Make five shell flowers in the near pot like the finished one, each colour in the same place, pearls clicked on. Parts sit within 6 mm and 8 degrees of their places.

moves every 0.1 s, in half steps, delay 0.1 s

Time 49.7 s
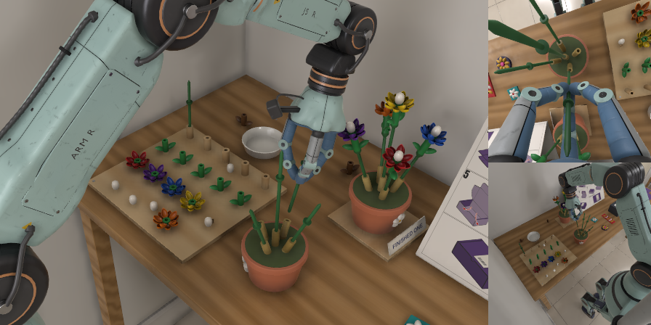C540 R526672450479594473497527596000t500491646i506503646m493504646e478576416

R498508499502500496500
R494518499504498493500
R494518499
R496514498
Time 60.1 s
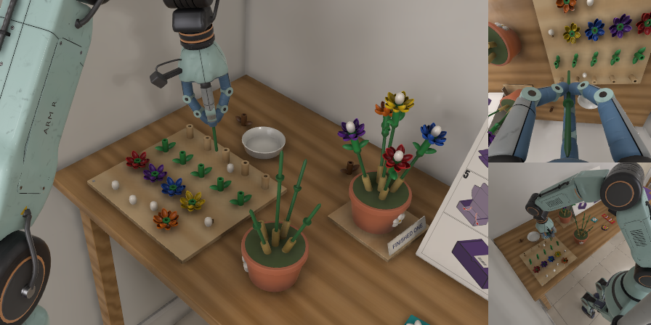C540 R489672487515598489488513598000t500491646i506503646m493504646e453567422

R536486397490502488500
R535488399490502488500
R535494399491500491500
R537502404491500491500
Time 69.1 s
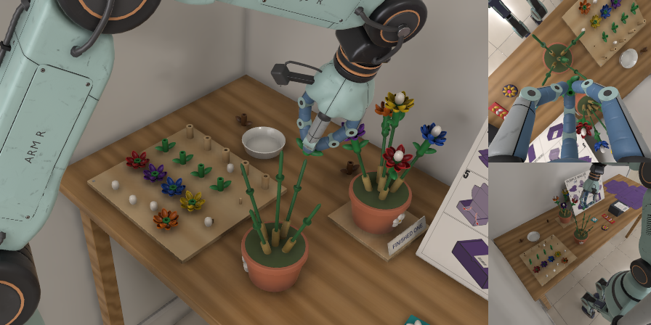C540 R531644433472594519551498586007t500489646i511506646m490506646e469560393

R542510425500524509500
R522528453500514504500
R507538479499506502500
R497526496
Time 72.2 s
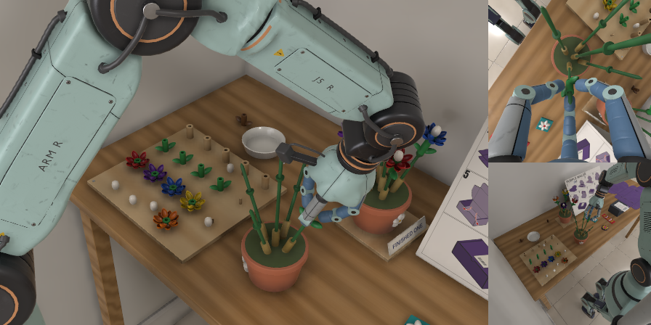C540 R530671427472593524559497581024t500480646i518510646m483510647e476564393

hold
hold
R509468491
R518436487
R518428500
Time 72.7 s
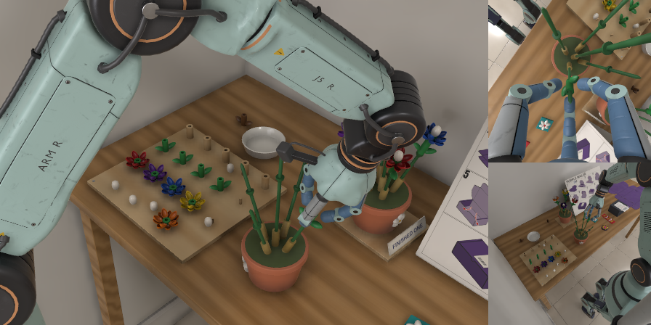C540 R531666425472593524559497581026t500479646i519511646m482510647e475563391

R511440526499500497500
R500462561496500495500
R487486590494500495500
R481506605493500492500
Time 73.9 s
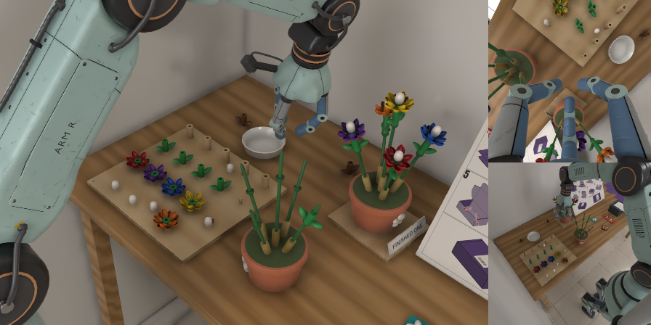C540 R521665475485598512558499581026t500479646i519511646m482510647e470569412

R417528556493500492500
R411538537493500492500
R416552522495500493500
R433572512495500493500
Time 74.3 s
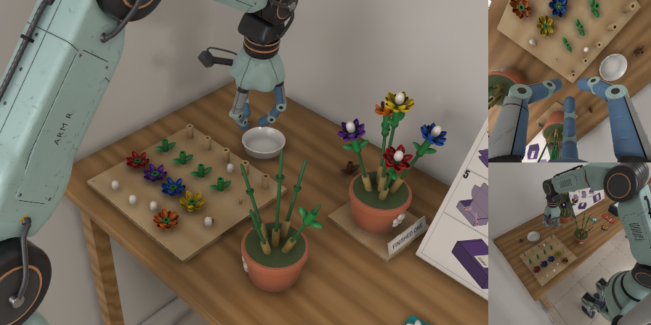C540 R504672488492600506558499581026t500479646i519511646m482510647e463570419

R453592507493500492500
R470602505493500492500
R482598504494500495500
R492580503497500496500
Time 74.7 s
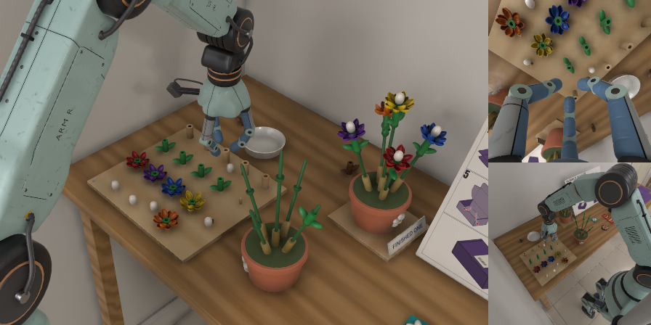C540 R493691490498600501558500581026t500479646i519511646m482510647e461574427

R497560501
R501530498
R501508498
hold
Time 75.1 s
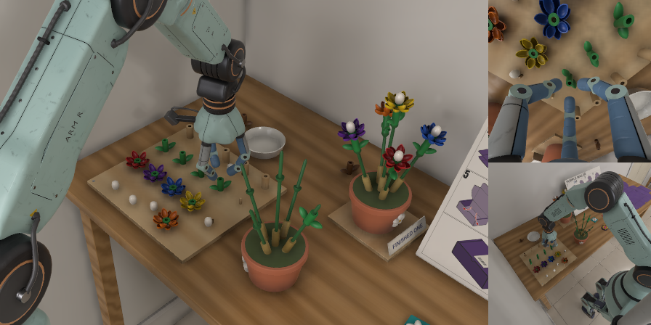C540 R492704490500600500558500581026t500479646i519511646m482510647e463580432

hold
R499516502
R499530502t500504500i496498500m504498500
R500530500
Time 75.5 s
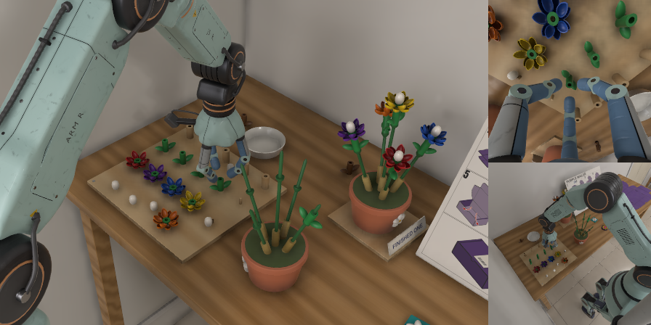C540 R491706490500600500558500581026t500479646i518511646m482510647e463581433

R502522501t500504500i496498500m504498500
Rt500504500i496497500m504497500
R500502500t500504500i496497500m504497500
Rt500504500i496497500m504497500
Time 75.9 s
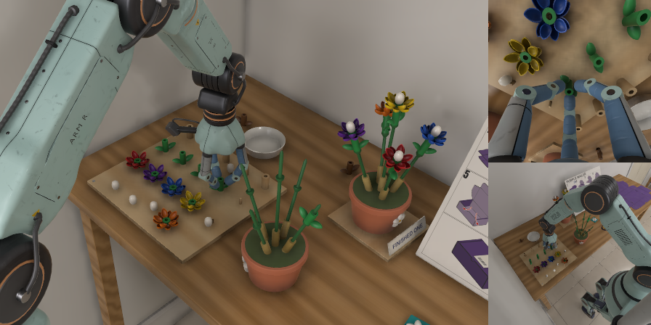C540 R492710490500600500558500581014t500485646i514508647m487507647e464584435

Rt500504500i495498500m505498500
Rt500501500i499499499m502499499
Rt500504498i494497496m506497496
Rt500507496i490494494m510494493
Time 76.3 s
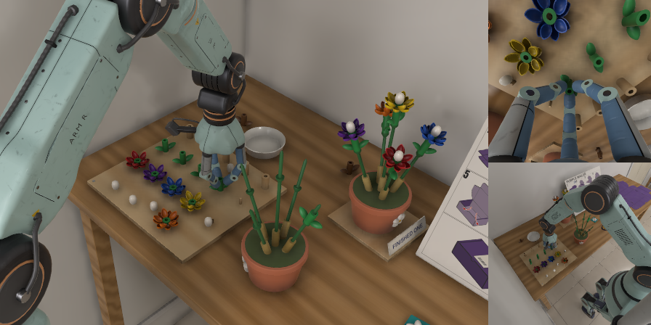C540 R491710490500600500558500581010t500487647i512506647m489506647e464584435

Rt500509495i488493493m512493493
R500498500t500509495
R500480500
R499458497
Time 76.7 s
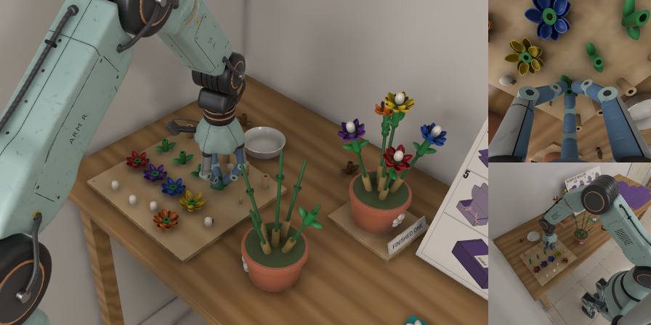C540 R492708490500600500558500581008t500488646i510506646m490506646e464583434

R491438482501496498500
R483424464502494496500
R474422441505488494500
R470432423507484490500
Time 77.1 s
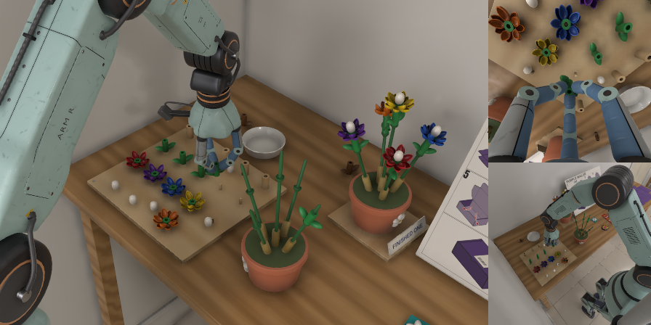C540 R489695485502600502555497583008t500488646i510506646m491506646e460574428

R477436414508482489500
R492440412507484490500
R503438412507484490500
R509436410507482490500m510492494
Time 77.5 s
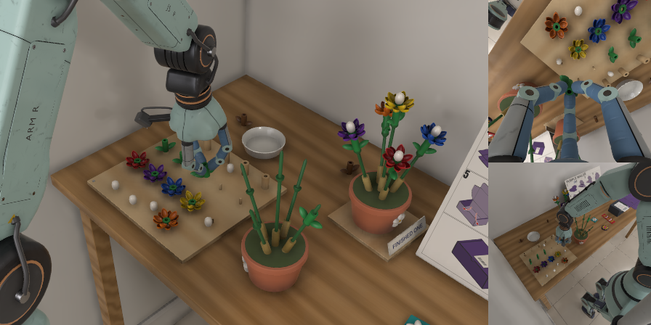C540 R486681466509599509544487589007t500488646i510506646m491506646e451559408

R514438413506482489500
R520438411506482488500
R525440414506484488500
R526438412507484490500
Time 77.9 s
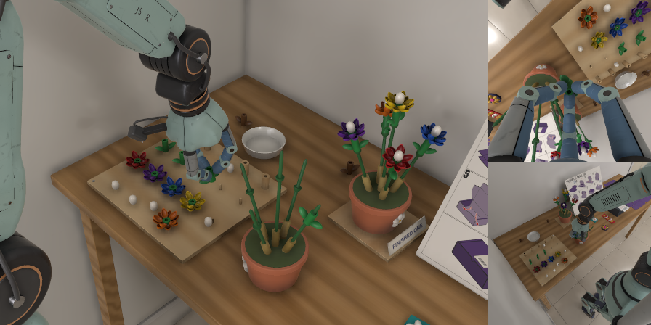C540 R489667448516597518530478593008t500488646i510506646m490505646e440549386

R528438413507482490500
R528440416506482488500
R530446416506486489500
R533454420505488491500
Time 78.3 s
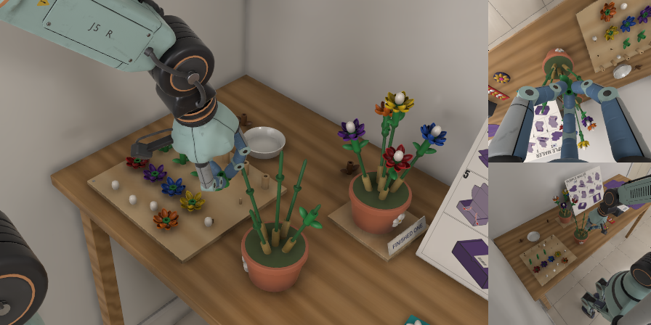C540 R496652426521594527514469594008t500487646i510506646m490505646e419547370

R530478443501492494500
R527500467
R516506486
R506502497500500500500
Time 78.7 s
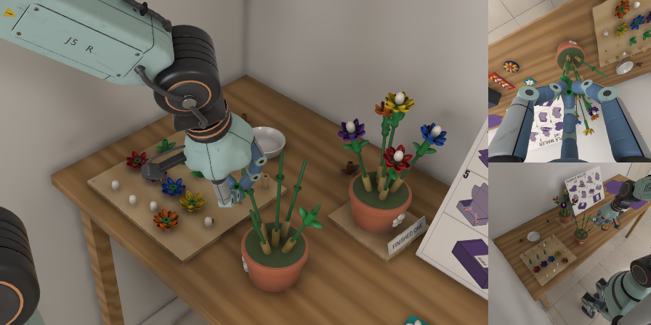C540 R501650418522593529510468594008t500487646i510506646m490505646e416548372

R500500500
hold
R502504501
R509516505499502502500
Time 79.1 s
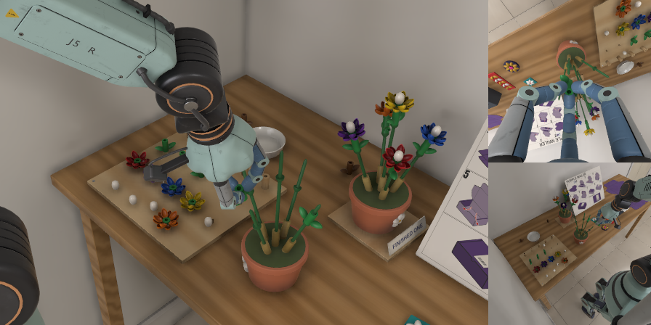C540 R501650418522593529509468594008t500487646i510506646m490505646e416548372

R513530509499506502500
R512536511501506503500
R508532511501504503500
R504524509i490493494
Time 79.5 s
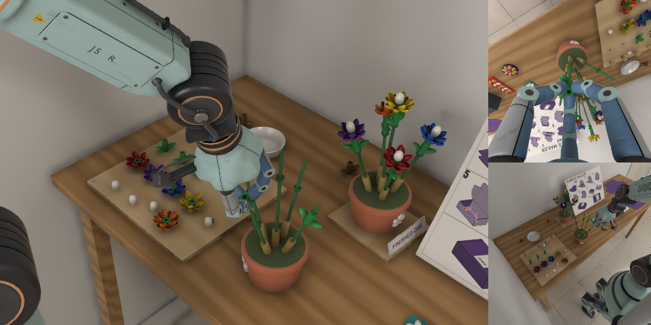C540 R504657420521593529513468594008t500487646i510506646m490505646e423547375

R505522507
R507528508
R508536511
R509542514
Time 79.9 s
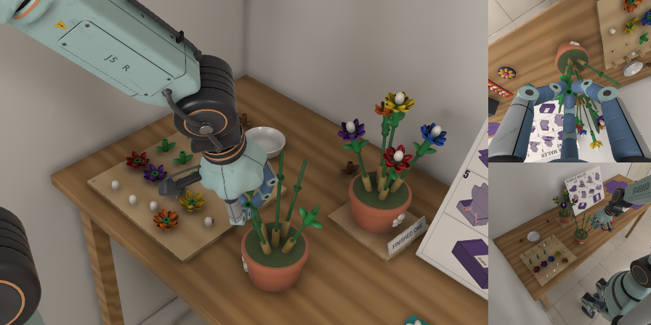C540 R505662422521593528514468594008t500487646i510505646m490505646e428547377

R510542512
R507532508
R503520506
R503510504
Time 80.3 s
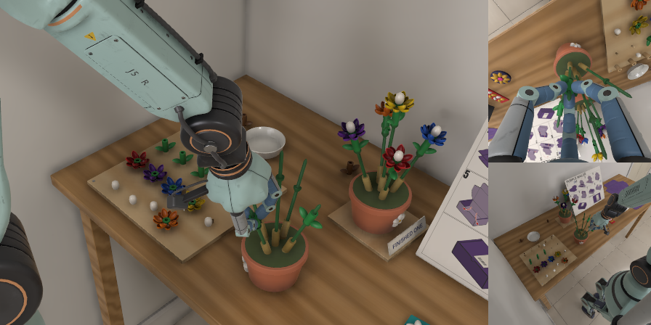C540 R506670424521593528514468594008t500487646i510505646m490505646e436548381

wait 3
Rt500507497i493495496m508494496
Rt500502499i497498499m503498499
Rt500499500i501501500m499501500
Rt500497500i503502500m497502500
Rt500495500i504502500m496502500
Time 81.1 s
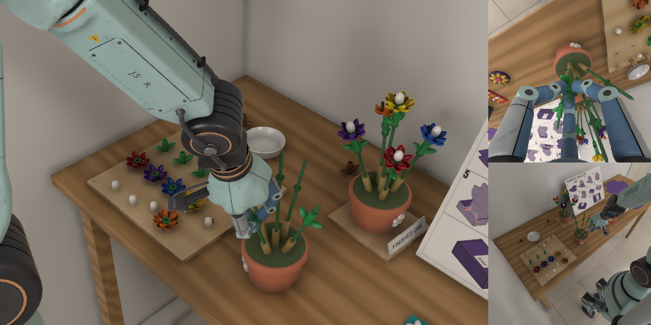C540 R507671424522593529514468594010t500486646i511506646m489506647e438548382

Rt500493500i507504500m493504500
Rt500495500i505503500
hold
hold
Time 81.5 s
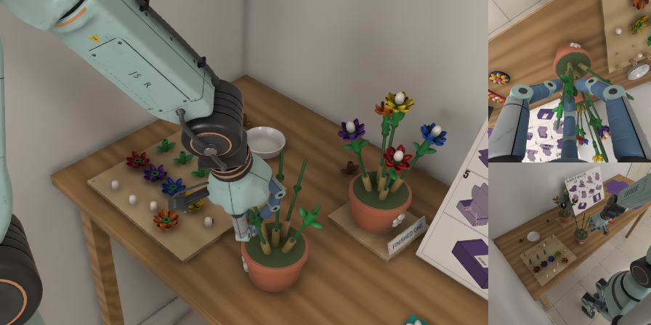C540 R507671424522593529514468594023t500479646i517509646m483509647e438549382

hold
R491468491
R482438484
R469438490
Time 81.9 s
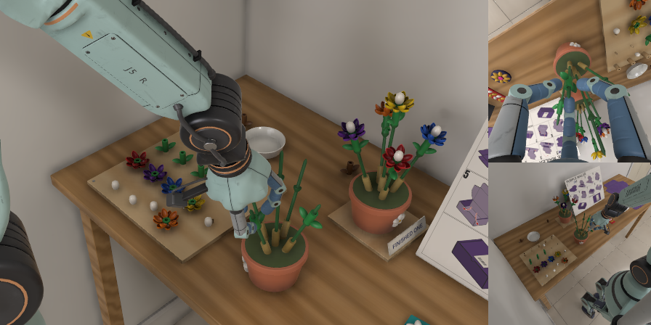C540 R505664423522593529513468594026t500479646i518510646m482510647e430548378

R461462509497496501500
R451494538494490503500
R444520559491484504500
R449536575491482504500
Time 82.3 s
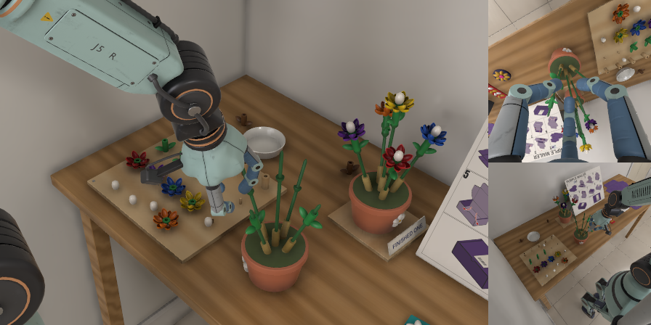C540 R494661429519595526508473596026t500479646i518510646m482510647e426547374

R459542582490480506500
R469544590488480505500
R477544592488480505500
R481544592490480506500
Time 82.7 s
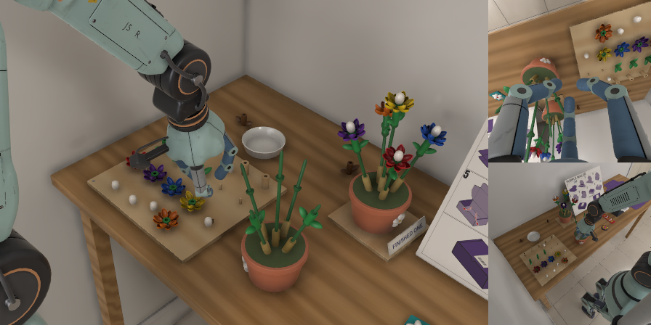C540 R487671448512597519494482598026t500479646i518510646m482510647e440549385

R485546594490480506500
R488546596491480504500
R491544595491480504500
R492544593491480504500
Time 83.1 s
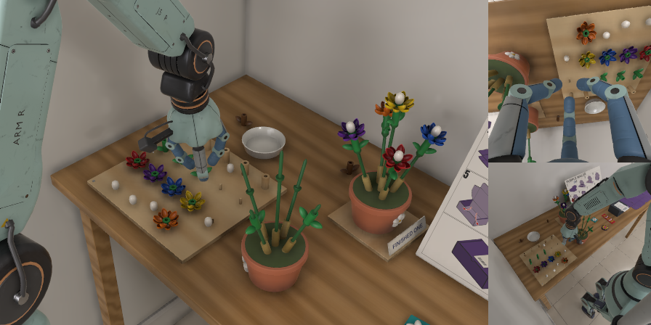C540 R484680466507599513482488598026t500479646i518510646m482510647e448555400

R492546593490480506500
R492548593488480505500
R493552591489480503500
R495556583492482503500
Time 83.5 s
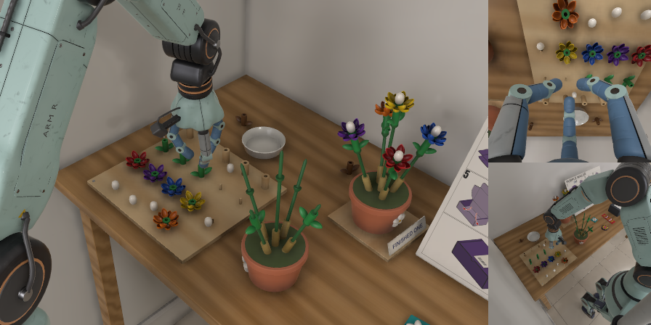C540 R482691488502600504466497594026t500479646i518510646m482510647e456570425

R494558576494484503500
R496552555496490503500
R498542530
R500524513
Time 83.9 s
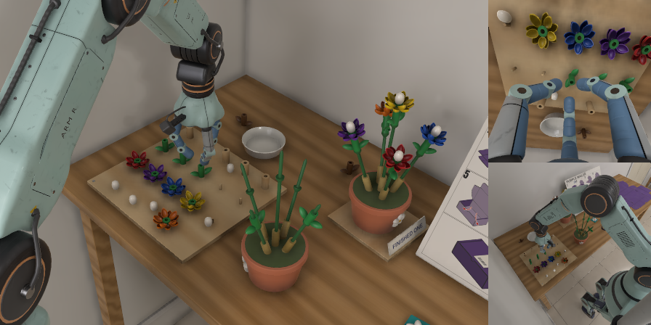C540 R481703500500600499459500591026t500479646i518510646m482510647e458583437

hold
hold
hold
hold
R500516500
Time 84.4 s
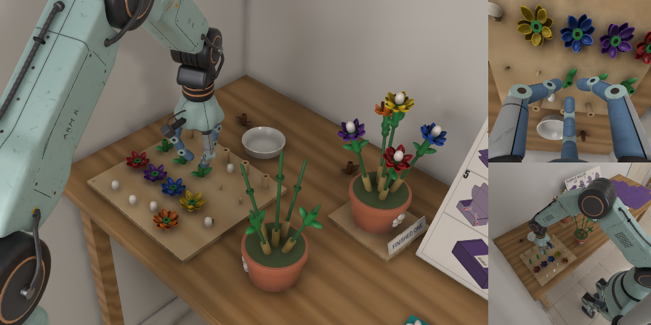C540 R481704500500600500459500591026t500479646i518510646m482510647e458583438

R500530500t500504500i496498500m505498500
R500530500
R500522500t500504500i496498500m505497500
R500512500t500504500i496498500m505497500
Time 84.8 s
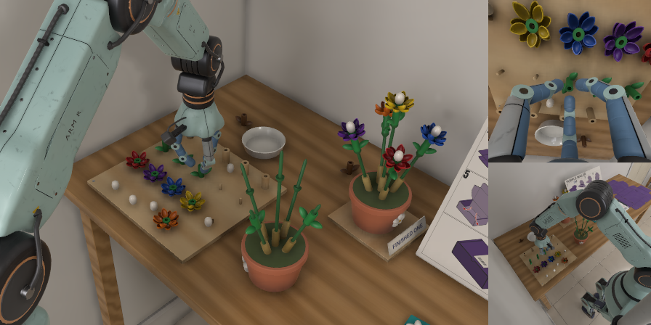C540 R481708500500600500459500591020t500482646i516509646m485509647e459586439

Rt500504500i496498500m505497500
Rt500504500i496498500m505497499
Rt500504500i496498500m505497499
Rt500501499i497499498m503498498
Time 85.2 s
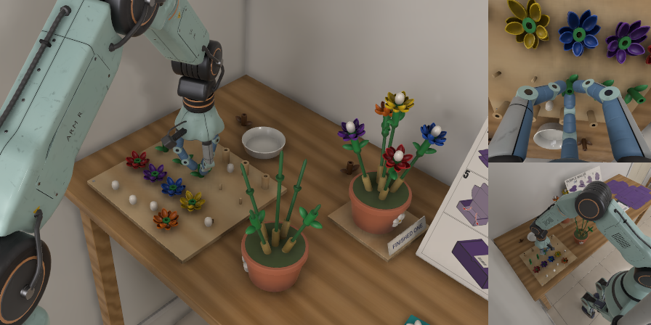C540 R481710500500600500459500591011t500486647i512507647m489506647e459587440

Rt500505497i493496495m508495495
Rt500508495i488493492m512493492
Rt500509495
R500496500i489494494m512494493
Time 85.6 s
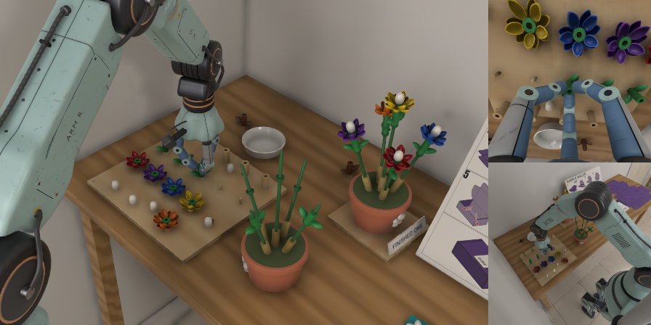C540 R481710500500600500459500591008t500487646i511506646m490505646e459587440

R501480498t500508496m512495494
R502460496500498500500i489493494
R516436486497496501500
R535422473495492504500
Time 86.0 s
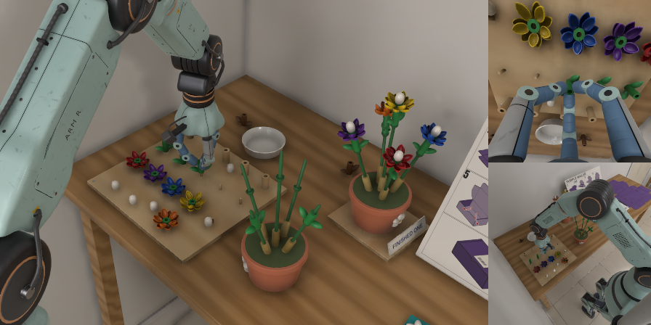C540 R481706500500600500458500591007t500488645i511506646m491505646e459584438

R551416463493486510500
R561418457489482512500
R564424452489480512500
R567424449489480512500
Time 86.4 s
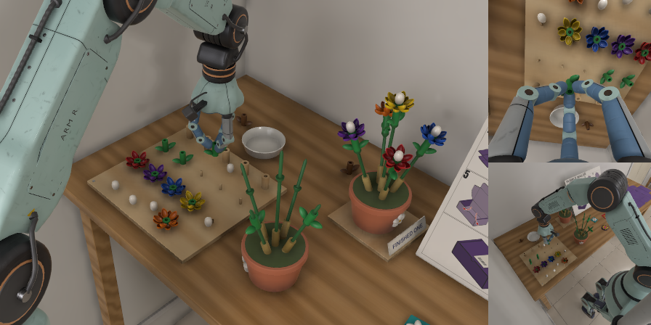C540 R491688492494600495450501587007t500488645i511506646m491505646e462577430

R567426449489480512500
R568430452490480511500
R569430450490480511500
R571430447487480511500
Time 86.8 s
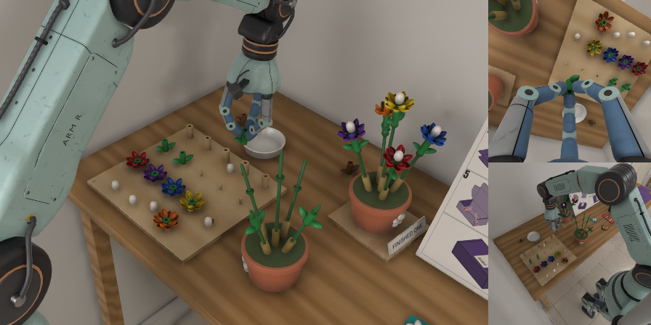C540 R508670480486598486436502577007t500488645i511506646m491505646e469575423

R571434447487482511500
R572434445489480512500
R570440444490482511500
R565448444491484509500m512496493
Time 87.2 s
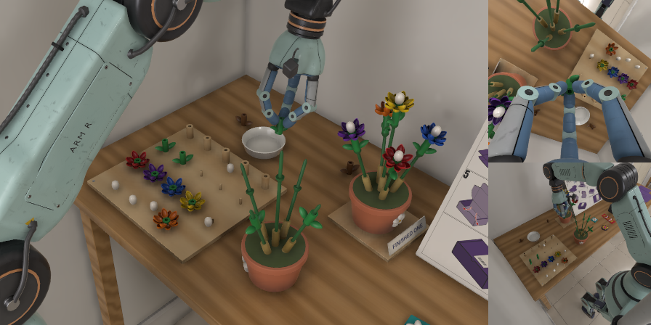C540 R523655467479595476425501566007t500488645i511506646m491505646e476579421

R548474451493488505500
R531496462496494503500
R513504480
hold
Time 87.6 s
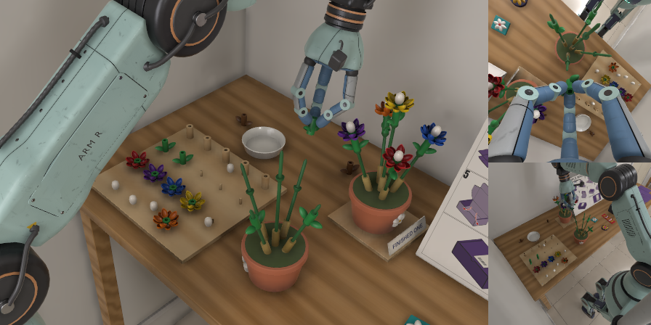C540 R532650458478593471421500561007t500488645i511506646m491505646e480581419

R500500500498500499500
hold
R500504500
R496518498501496503500i488492493m511496495
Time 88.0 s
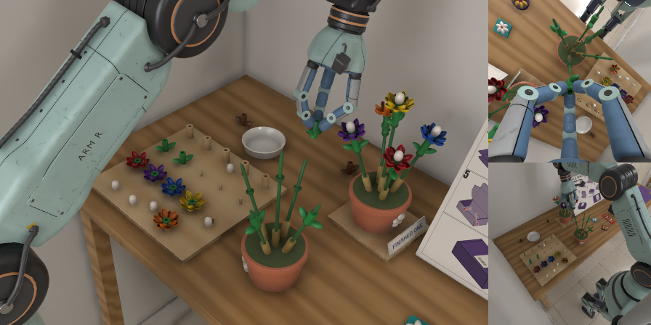C540 R532650457478593471421500561007t500488645i511506646m491505646e480581419

R494534495501494507500
R493540492501492507500
R493536492499492506500
R493524492
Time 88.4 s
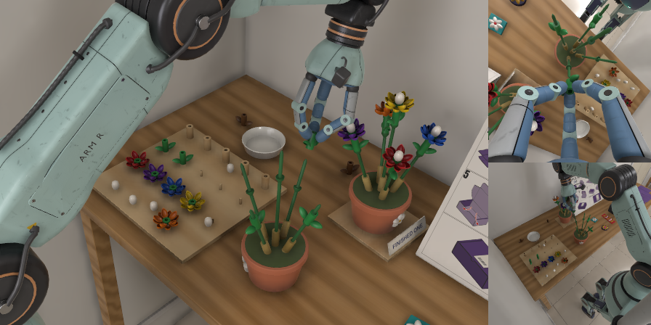C540 R531656456475592470418497558007t500488645i511506646m491505646e481581419

R495522493
R494528490
R492534489
R490540488
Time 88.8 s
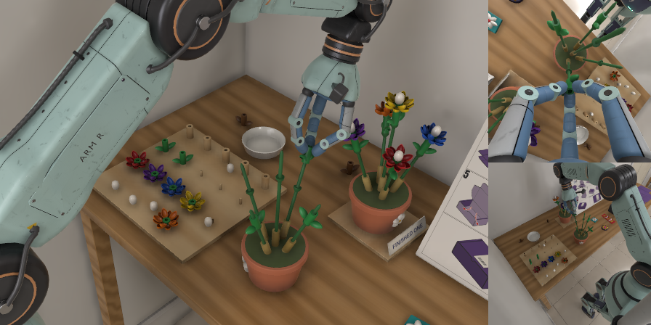C540 R529662454475592469417496556007t500488645i511506646m491505646e481581419

R491540486
R492534489
R495522493
R497510496
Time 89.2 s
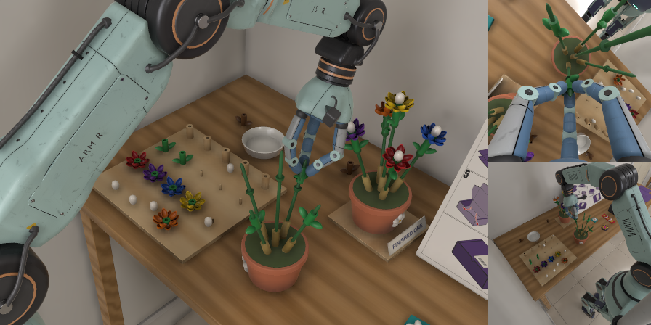C540 R527670452475592469417496556007t500488645i511506646m491505646e481581418

hold
R500500500
hold
Rt500505497i490495494m509497495
Rt500502499i497498498m503499498
Rt500499500i501500500m499501500
Rt500497500i503501500m497502500
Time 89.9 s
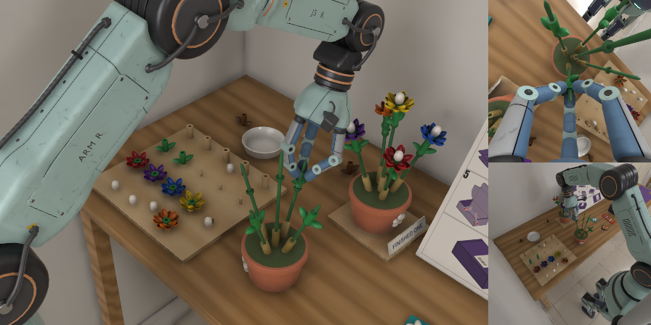C540 R527671451475592469417496556009t500487646i512506646m491505646e481581418

Rt500495500i504502500m496502500
Rt500492500i506504500m492505500
Rt500495501i504503500m493504500
hold
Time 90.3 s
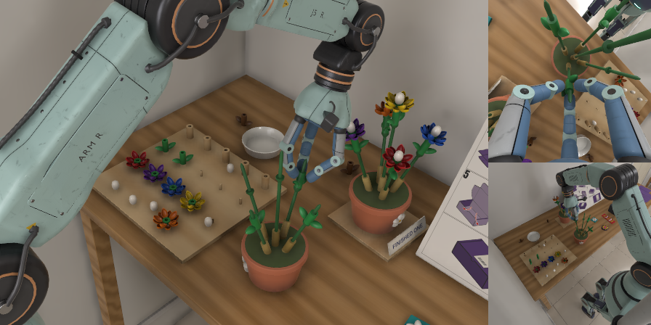C540 R527671451475592469417496556019t500481646i516508646m486508646e481581418

hold
hold
R508468511
R515438524
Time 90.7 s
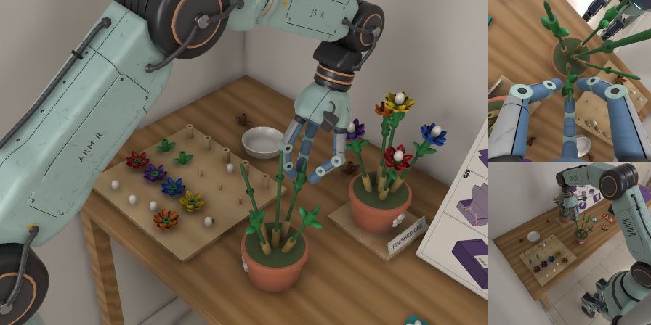C540 R527670451475592469417496556026t500479647i518510646m482511646e481581418

R503438538503502499500
R484458552504506497500
R457488565504512493500
R438516571507518490500
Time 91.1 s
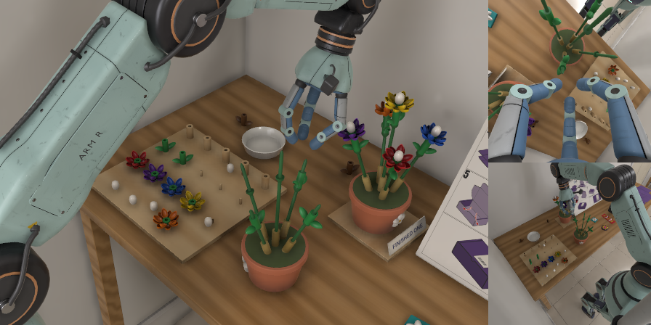C540 R526659461476593472419497559026t500479647i518510646m482511646e479581420

R426534572508520489500
R426542568508520489500
R425548565511520488500
R425552562511520488500
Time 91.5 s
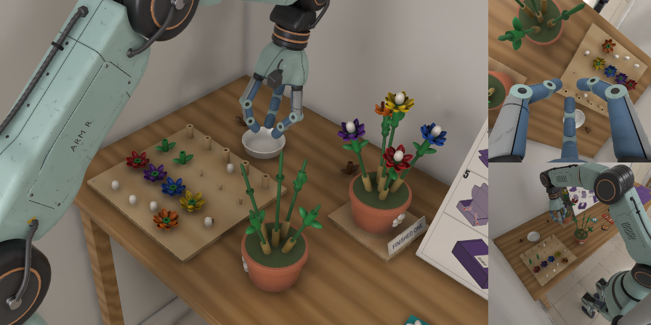C540 R511667477481596480428500570026t500479647i518510646m482511646e472579424

R426550560508520489500
R426552560508520489500
R428556559511520488500
R429556558511520488500
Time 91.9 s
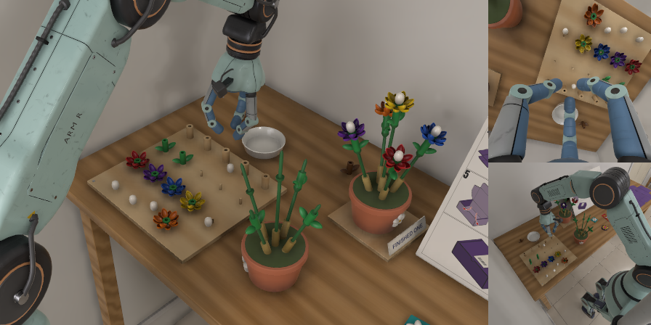C540 R493681492489599490441502581026t500479647i518510646m482511646e463578430

R429558558510520489500
R430560556510520489500
R433564555508518489500
R437566551507516490500
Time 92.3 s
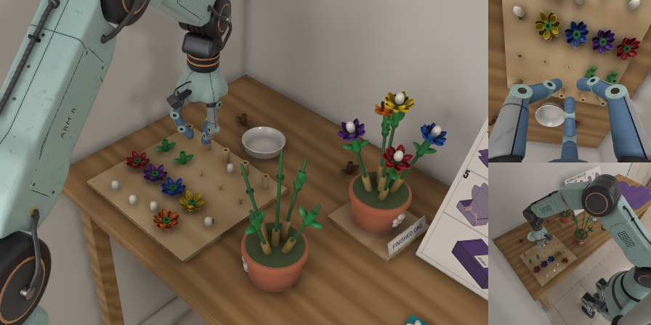C540 R478694505497600497454501589026t500479647i518510646m482511646e456582437

R453558538506510492500
R473546522505506496500
R488526510
hold
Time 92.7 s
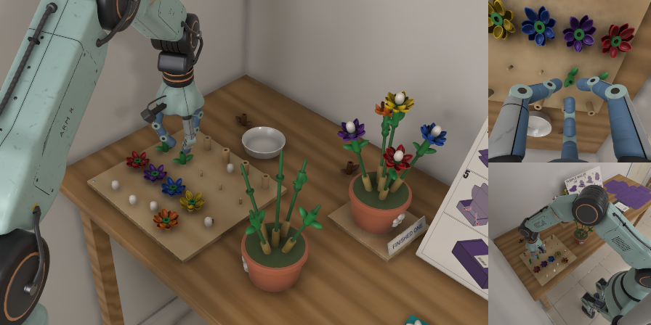C540 R471703510501600500459501591026t500479647i518510646m482511646e453587443

hold
R501500498
R501502498
R500516500
R500528500t500505500i497498500m504498500
